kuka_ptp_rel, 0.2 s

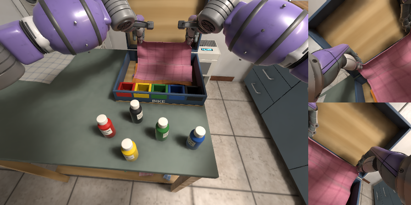R joints 113 29 -76 82 37 -62 56, 727 -90 125, 30 2 -95, 95 6 30, 0, tips 16 49 124, 21 61 126, 4 59 125, -13 56 120. L joints 117 32 -81 83 39 -60 59, 725 111 120, 30 -1 -95, -95 4 -30, 0, tips 14 -49 124, 21 -60 126, 4 -58 125, -13 -56 120. Torso joints 321. Base. Head 5 52. Camera 190 7 394, 61 5 -79, 9 -100 0

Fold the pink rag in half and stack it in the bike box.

R: PTP_REL {A1 -0.81, A2 0.86, A3 0.02, A4 2.05, A5 0.22, A6 -1.21, A7 0.56}
L: PTP_REL {A1 -0.63, A2 0.78, A3 0.04, A4 2.07, A5 0.03, A6 -1.22, A7 0.79}
